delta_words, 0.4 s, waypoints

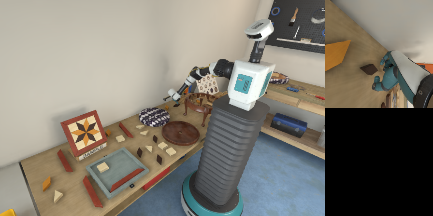R 221 846 1668, 55 83 10, -19 0 98, 25, tips 16 19 106, 16 75 108, 6 43 74, -10 40 66, -22 39 59. Base. Camera 884, 3 48 88, 100 -7 0

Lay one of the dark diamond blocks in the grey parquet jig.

R right 1 down 24 away 3 ccw 4 close 1t500500500m500500499l500500500 B500500500
